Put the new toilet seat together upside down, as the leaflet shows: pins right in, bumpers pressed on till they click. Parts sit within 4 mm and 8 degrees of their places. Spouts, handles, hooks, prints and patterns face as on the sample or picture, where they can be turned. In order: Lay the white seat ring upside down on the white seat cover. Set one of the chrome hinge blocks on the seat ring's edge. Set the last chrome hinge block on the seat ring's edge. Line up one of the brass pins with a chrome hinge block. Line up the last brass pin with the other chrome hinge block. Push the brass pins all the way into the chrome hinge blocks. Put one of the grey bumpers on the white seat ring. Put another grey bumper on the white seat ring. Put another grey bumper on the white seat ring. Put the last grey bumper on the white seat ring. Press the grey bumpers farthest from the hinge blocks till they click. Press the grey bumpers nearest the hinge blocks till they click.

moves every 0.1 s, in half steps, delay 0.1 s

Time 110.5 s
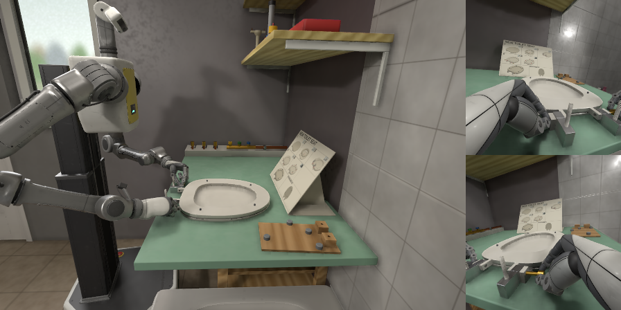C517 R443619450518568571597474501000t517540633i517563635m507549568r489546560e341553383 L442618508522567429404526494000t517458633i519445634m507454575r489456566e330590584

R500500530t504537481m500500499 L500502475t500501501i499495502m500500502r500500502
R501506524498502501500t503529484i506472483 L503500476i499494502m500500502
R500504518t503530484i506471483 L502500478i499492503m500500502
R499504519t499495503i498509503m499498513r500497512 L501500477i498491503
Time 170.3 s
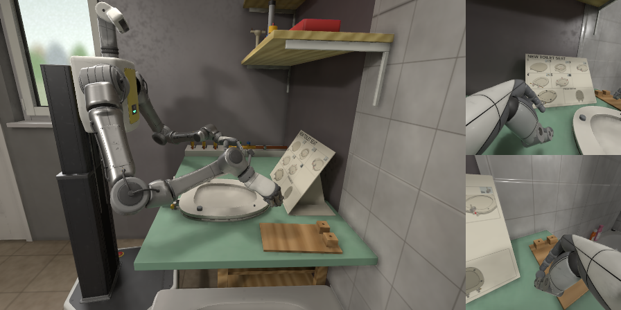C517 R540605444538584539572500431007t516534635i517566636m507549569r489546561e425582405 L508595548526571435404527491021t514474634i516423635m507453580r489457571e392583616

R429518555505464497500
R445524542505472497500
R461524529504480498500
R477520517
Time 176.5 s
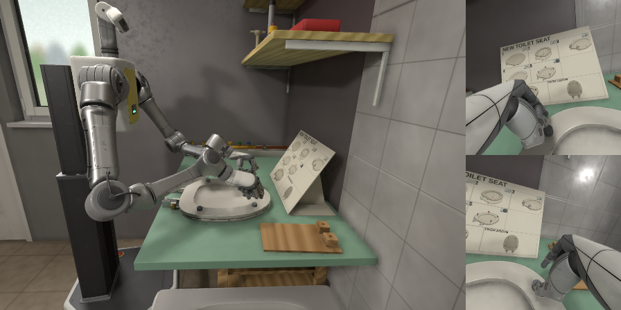C517 R524606456536589530590477462019t515526634i516576636m507547580r489543571e413581397 L526606505534588467408524468000t523448594i518440637m506452591r489456584e422584574

Lt500502496i500503499m501500495
Rt500503501i500503500m500500501 Li500503499r500500499
Rt503521499i500524499m499501516r500499507
Rt509548489i504552490m497533550r499509536
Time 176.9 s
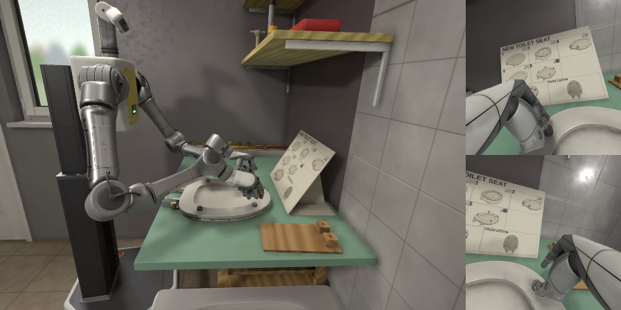C517 R524606456536589530590477462019t515527634i516576636m507547580r489543571e413581397 L526606505534588467408524468000t522452587i519447635m507453581r489457572e422584574

Rt513566474i509566475m496589546r495553557
Rt512557468i510549474m499609514r493601534
Rt508536473i509526481m501580484r494598499
Rt503513488i505511489m502532481
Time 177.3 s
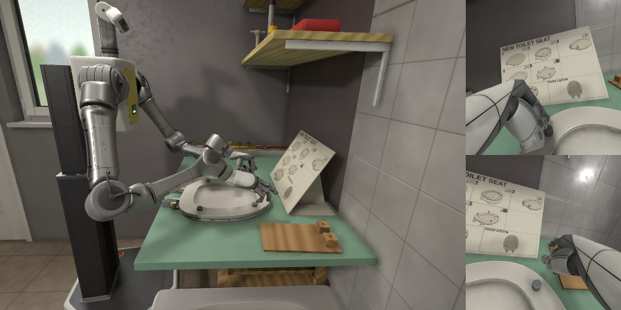C517 R524606456535589530590477463029t527590614i524644616m503628634r485595631e413581397 L526606505534588467408524468000t523452587i519448635m507453581r489457571e422584574

Rt500502498i501501499m501506494
Rt498491506i493477519m499478513r500494505
Rt496478501i489441532m499427517r502451520
Rt494460491i492412524m501396481r506405499
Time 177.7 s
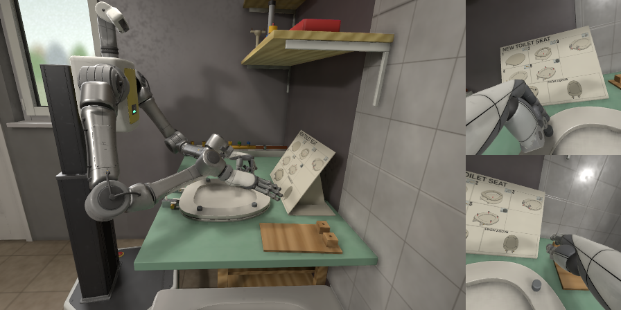C517 R524606456536589530590477463033t530602603i526647613m505654620r482650612e413581397 L526606505534588467408524468000t523452587i519448635m507453581r489457571e422584574

Rt494455483i498424508m503417451r507407457
Ri501457498m503463451r505447442
Rt499489488
Rt500496496m500499493
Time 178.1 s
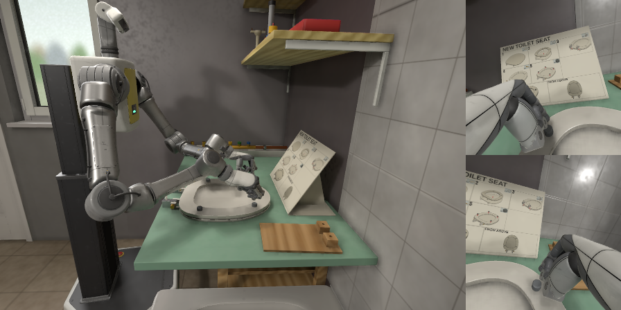C517 R524606456536589530590477462000t523554592i518560637m507548588r489544584e413581397 L526606505534588467408524468000t523452587i519448635m507453581r489457571e422584574

Rt500496498i500495499
R499500503 L497500499
R498504501 L496506497
R496510502 L497512499
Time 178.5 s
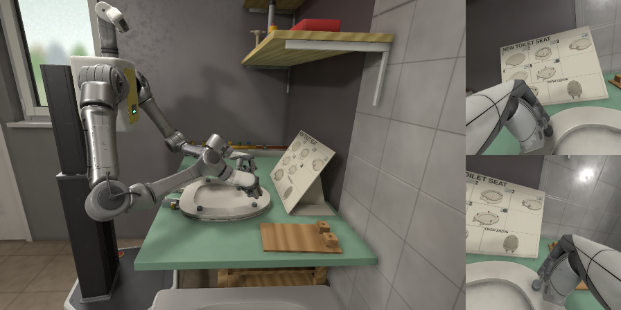C517 R524606456536589530590477462000t523549587i518553635m507547581r490544572e413582397 L526606505534588467408524468000t523452587i519448635m507453581r489457571e422584574

R496516502502500499500 L498518501
R496518502 L497518504
R498514501 L497512504
R498506501 L499506503
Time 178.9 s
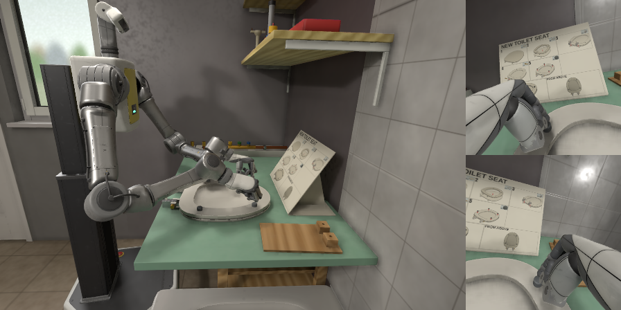C517 R524610456536588531590477462000t523548587i518552635m507547581r490544572e412583398 L526610505534588467408524468000t523452587i519448635m507453581r489457571e421585574

hold
hold
hold
R496500502 L496500505
R495504503 L495502507
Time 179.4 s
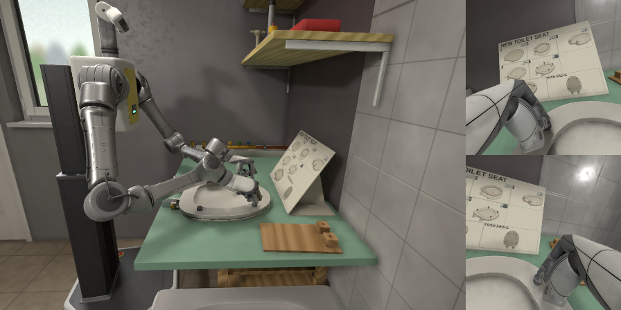C517 R524611456536588531590477462000t523548587i518552635m507547581r490544572e411583399 L526611505534588467408524468000t523452587i519448635m507453581r489457571e421585573

hold
Ri500499500 Li500501500
Ri500498499 L498498501501500502500
Ri500499500
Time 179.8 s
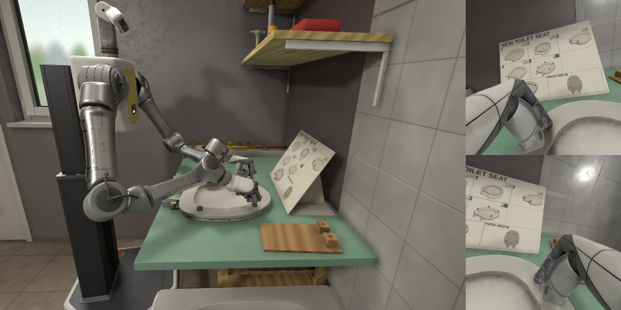C517 R524612456536588531590477462000t523548587i519552635m507547581r490544572e411583399 L525612506534588467408524468000t523452587i519448634m507453581r489457571e420585574

hold
Li500499500
R498500501499502498500 L498500501
R499502503i500502501 L498504501499500498500
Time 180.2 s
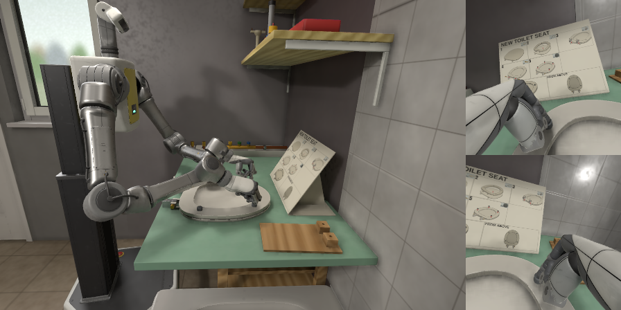C517 R524612456536588531590477462000t522548587i519550634m507547581r490544572e411583399 L525612506534588468408523468000t522452587i519450634m507453581r489457571e421585574

R501508502 L498510501
R501514502498500501500 L501516502
R502522504i499503501 L503522501
R502528504 L502528499i499497501
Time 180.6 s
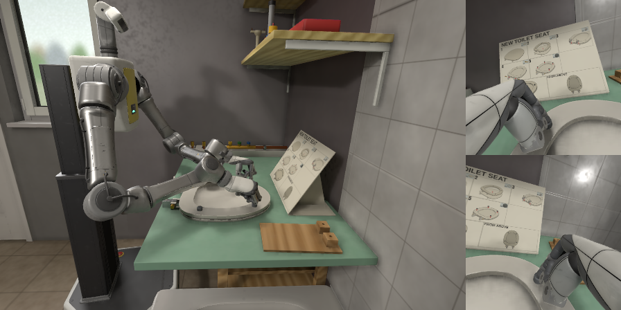C517 R524612456537588530589475462000t523548587i519551634m507547581r490544572e411584400 L525612505535588467409524468000t522453587i519451634m507453581r489457571e420585574

R505532504 L502530499i499497501
R505534504i499503501 L504534500i499497501
Li499497501
hold
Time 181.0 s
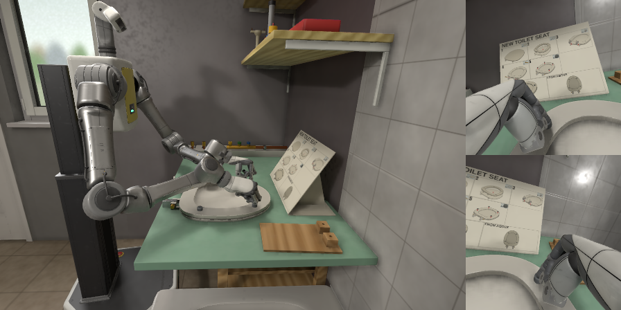C517 R524612456538588529589474462000t523548587i519551634m507547581r490544572e411584401 L525612505536587467409526468000t522453587i519450634m507453581r489457571e420585573

Ri499503501 Li499496501
hold
Li499496501
Li499497501
R504530503500500504500 L503532501
R501514502499500503500e499500498 L500514500501500502500e498500505
R498494501500502500500e497498495 L496494502500500500500i499496501e498500510
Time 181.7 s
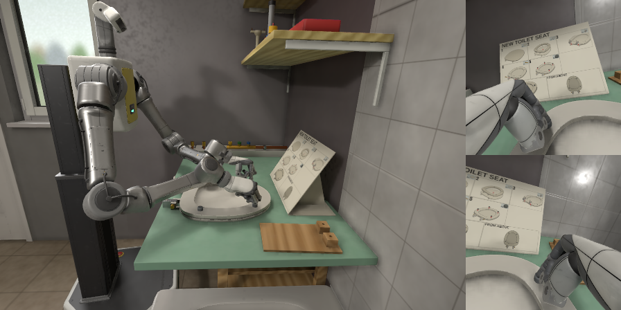C517 R524612456538587529589474462000t523548587i518552635m507547581r490544572e411585401 L525612505536587467409526468000t522453587i519449634m507453581r489457571e420585573

R493480499 L493480504500498500500i499496501e497500508
R481466499500504500500 L482468505
R457456495500506500500i500499500 L456458507500494500500i500498501
R435456493500510500500i500498499 L437458513500490500500i500499500
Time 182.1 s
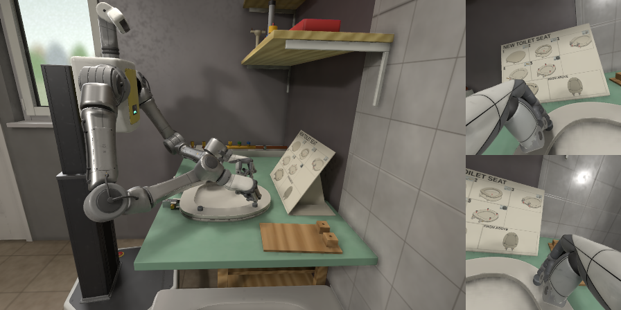C517 R523609456539588529588474460000t523548587i518554635m507547581r490544572e410584400 L525609506536587467409526467000t522452587i519448635m507453581r489457571e420586575

R417466492498514501500e447506498 L418464516500484500500i500501500e454522502
R403476487499518503500e431508502 L405476520501482502500i500501500e441526499
R396488487499520503500i500499500e416510508 L397488522501480502500e430530496
R393496486501520502500i500498500e406510515 L393496524501480502500e425530494
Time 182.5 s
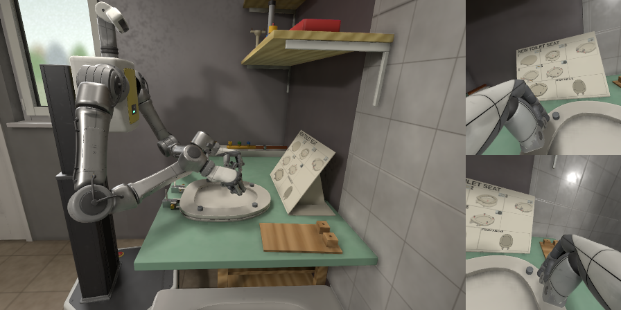C517 R507602454541588525584475452000t523548587i519552634m507547581r490544572e398585399 L509602509539587471413525458000t522452587i518448635m507453581r489457571e410591576

R393506486500520500500i500499500e398506517 L392506523499480503500e420526494
R396514487500518500500e395498519 L397514522499480503500e419522495
R406522488501518502500i500501500e400492521 L406522520501482502500e423518495
R418528489501516502500e411490519 L419528518501484502500e428514497
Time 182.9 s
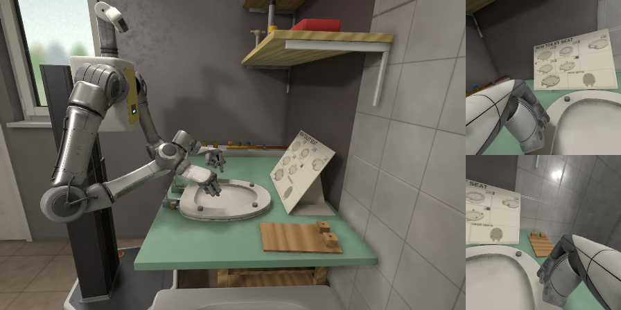C517 R485602450544588519577475441000t523548587i519551634m507547581r490544572e377586402 L487602514542588476419524446000t522452587i519449634m507453581r489457571e393596575

R440530493500512500500e431488516 L441530513501488502500e445508499
R460528496498508501500 L459528508501492502500e462504502
R478520498 L478522505500496500500
R488514499 L490516503500498500500
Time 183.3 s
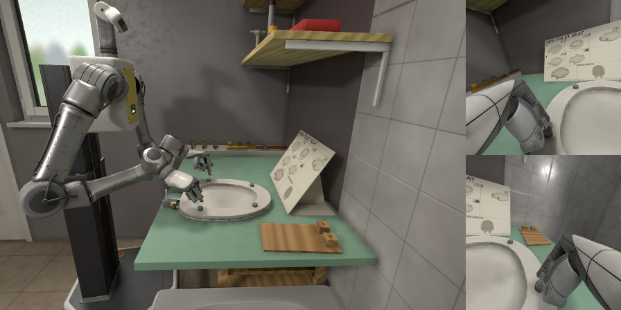C517 R472608448545588516571476434000t522547587i519549634m507547581r490544572e362584406 L474608517544588481424524439000t522452587i519449634m507453581r489457571e381598576

L496506502
hold
hold
hold
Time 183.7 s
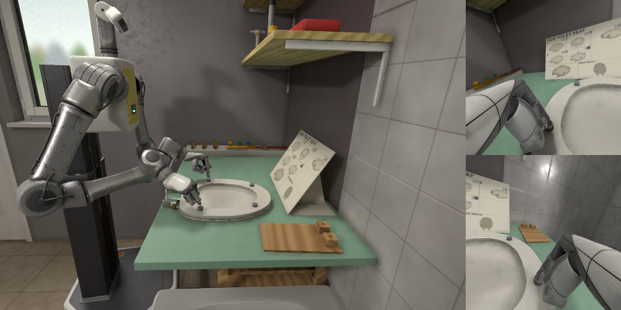C517 R470610448544588515571476434000t522547587i519549634m507547581r490544572e360583406 L473610517544588481425524438000t522452587i519449634m507453581r489457571e379598576

R500502500 L498502501
R500504500502500499500 L498504501
R500508500 L498508501501498502500
R499512498 L498512501
R502516499500498500500 L498516501
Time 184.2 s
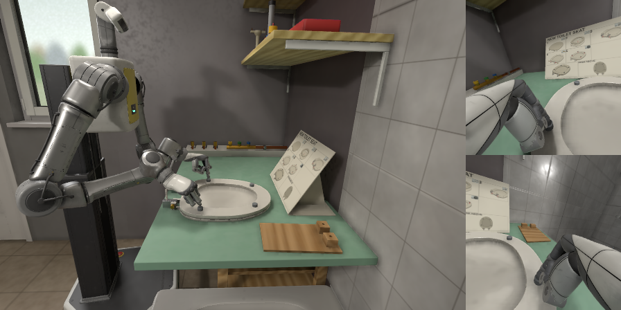C517 R471611448545588516571476433000t522547587i519549634m507547581r490544572e360583406 L473611517543588482425524438000t522452587i519449634m507453581r489457571e379598576

R501516502 L498518501
R501524502i499502501 L500524500
R504530503i499502501 L502530499
R505532502i499503501 L504532500i499499500
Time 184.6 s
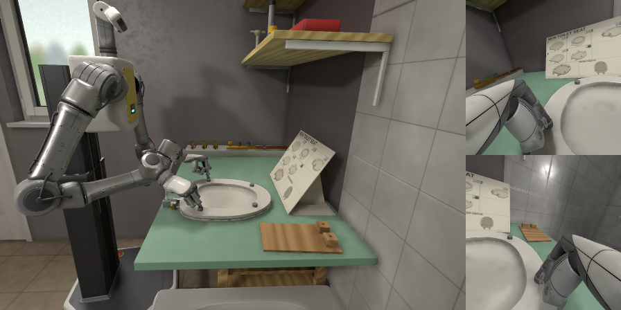C517 R471612448546587516571475434000t522547587i519549634m507547581r490544572e359583405 L473612517544588482426525438000t522452587i519448634m507453581r489457571e378598576

R505534502 L504534500
Ri499503501 Li499498501
R505536502 L504534500
Li499497501
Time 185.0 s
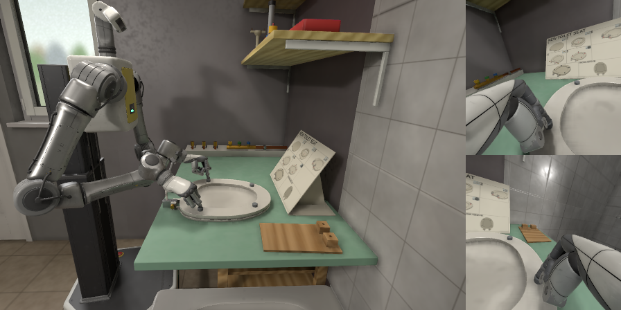C517 R471612448547587516571474434000t523548587i519550634m507547581r490544572e359583406 L473612517546587481426525438000t522452587i519449634m507453581r489457571e378598576

Ri499504501 Li499499500
hold
Ri499505501
R505530502 L504532500i500501500
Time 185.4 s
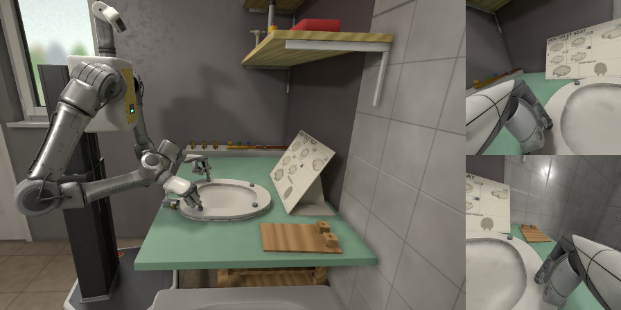C517 R471612448547587516571474434000t522547587i519550634m507547581r490544572e359583406 L473612517546587482426526438000t522452587i519448634m507453581r489457571e378598576

R503514501501500502500e499500498 L502516499500500504500e500500504
R501494502502500499500e495496496 L498496501500500500500e500500504
R501480502i499505502e499498498 L498480501i499500500e502498499
R499464503e504498500 L500464500e507496492
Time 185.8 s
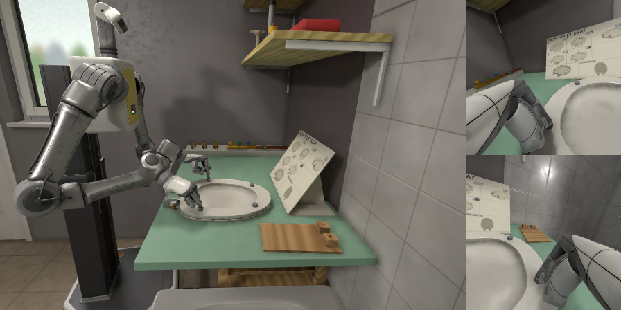C517 R471611448547587517571474434000t522547587i519551634m507547581r490544572e359583405 L473611517546587482426526438000t522452587i519449634m507453581r489457571e378599576

R500446504i500501500e514502502 L502446499i500499500e518496486
R505432509i500498499e528510506 L508432498i500501500e527496479
R515422515e548522513 L521424496e542494469
R525420521i500499500e565530525 L530420493i500499500e553492463
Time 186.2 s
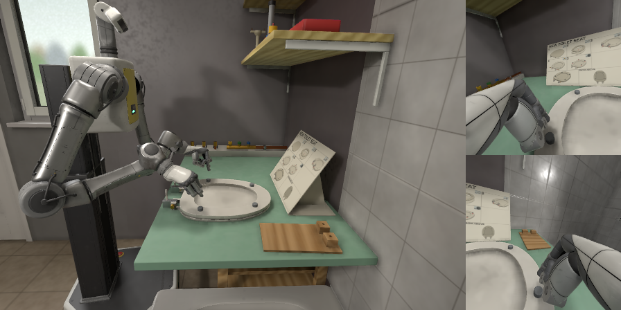C517 R472600449547587517571475434000t523548587i518552634m507547581r490544572e362584406 L474599517545587481426525438000t522452587i519449634m507453581r489457571e382599573

R529430525e576534533 L536430490e557490463
R529446525i500499500e572530534 L534446491e551488469
R522464520e555522528 L526464493i500501500
R512478514e533512516 L516480496
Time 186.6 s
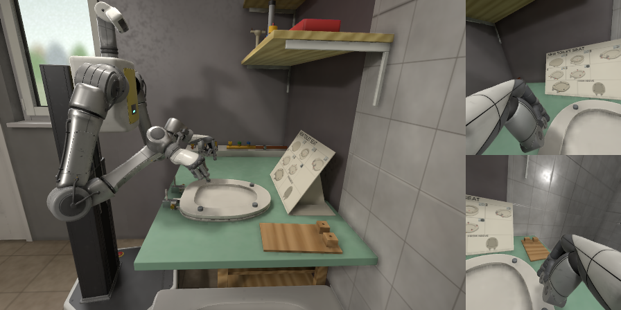C517 R478586454547587517571475434000t523548587i519552635m507547581r490544572e376590411 L482586515545587481426525438000t522452587i519449634m507453581r489457571e393597566

L506492499i500501500
Li500499500
R498500501
hold
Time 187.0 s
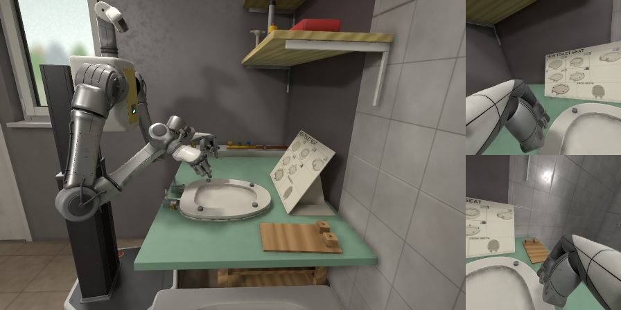C517 R479584455547587517571475434000t523548587i519552635m507547581r490544572e381592414 L483584514545587482426525438000t522452587i519450634m507453581r489457571e396596564

hold
Li500498501
hold
R496500502 L497500504
hold
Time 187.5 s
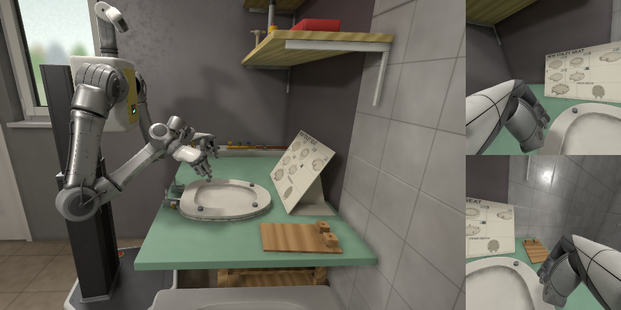C517 R480585455547587517571475434000t523548587i519552635m507547581r490544572e381592414 L483585514545587482426525438000t522453587i519449634m507453581r489457571e396596564

R498500501
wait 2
Lt500500502i499496501
Lt498502518i499482504m499499511r500501505
Lt493519541i501464505m498490533r499499525
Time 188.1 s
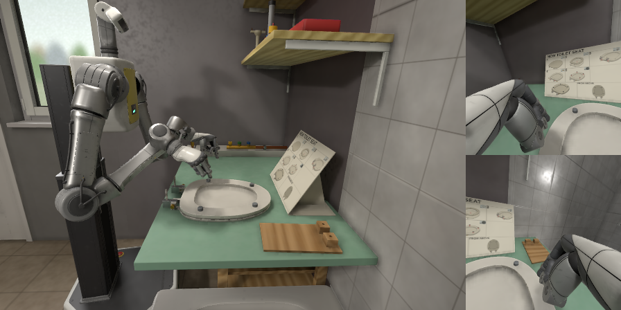C517 R480585455547587517571475434000t523548587i519552635m507547581r490544572e381592414 L483585514545587482426525438000t522452588i519447635m507453581r489457571e396596564

Lt489543544i502447501m498459550r498471553
Lt489553526i505455497m500444541r498441553
Lt493538506i506473495m501453518r500441532
Lt497518498i504489497m502474502r501459507
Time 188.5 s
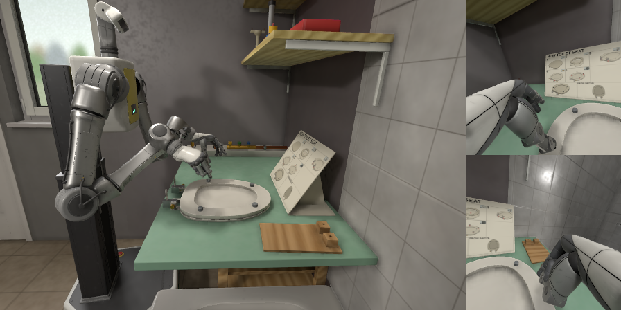C517 R480585455547587517571475434000t523548587i519552635m507547581r490544572e381592414 L483585514545587482426525438082t510499635i522394637m505407635r487417631e396596564

Lt499507499m501486500r501480498
hold
hold
Rt499500508i499509503m500500504
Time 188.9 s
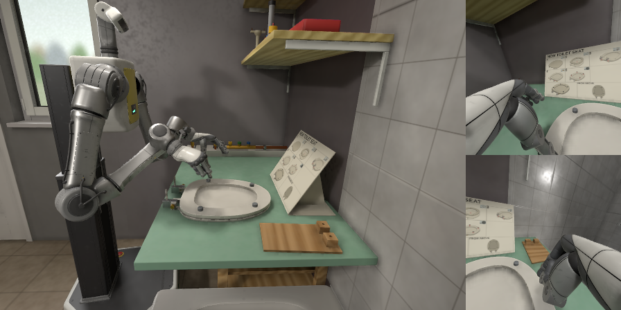C517 R480585455547587517571475434000t523548587i519552635m507547581r490544572e381592414 L483585514545587482426525438104t509510633i524391636m507387636r488387631e396596564

Rt496492531i500529505m499502521r499498514
Rt490467545i500544503m499523544r498509540
Rt488448536i504545499m500558547r497549557
Rt491454516m501560530r498567543
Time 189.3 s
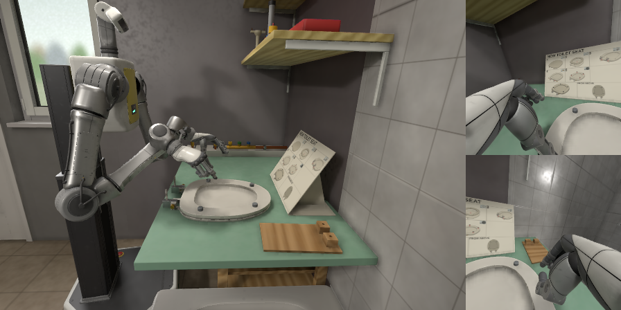C517 R480585455547587517571475434025t516530627i518585639m505557616r488545601e381592414 L483585514545587482426525438104t509510633i524391636m507387636r488387631e396596564

Rt495472500i503521495r501550518
Rt498489498i504512497m501517500r502523500
Rm500506500r502511498
hold
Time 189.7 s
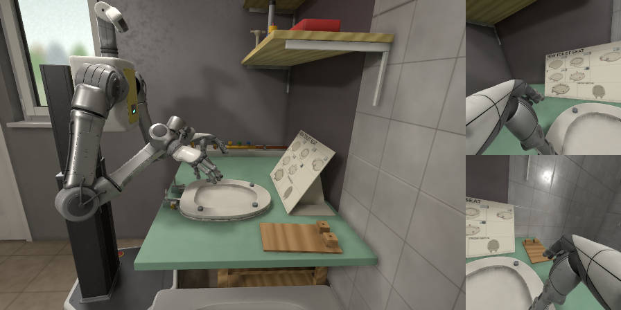C517 R480585455547587517571475434103t509491633i523608636m507611635r488606632e381592414 L483585514545587482426525438104t509510633i524391636m507387636r488387631e396596564

hold
hold
Ri500503499
hold
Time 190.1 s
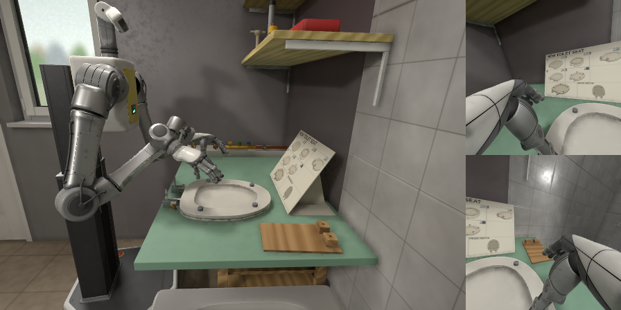C517 R480585455547587517571475434104t509490633i525610636m506613635r489613631e381592414 L483585514545587482426525438104t509510633i524391636m507387636r488387631e396596564

hold
hold
hold
hold
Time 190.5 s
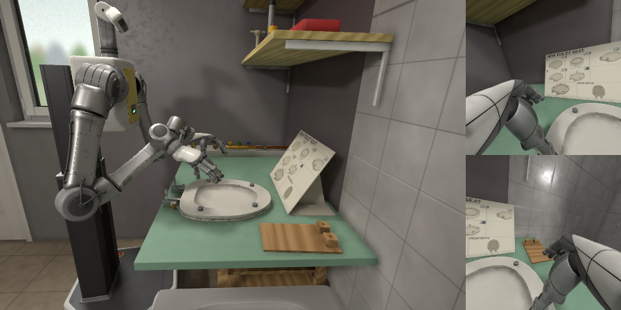C517 R480585455547587517571475434104t509490633i525611635m506613635r489613631e381592414 L483585514545587482426525438104t509510633i524391636m507387636r488387631e396596564

done
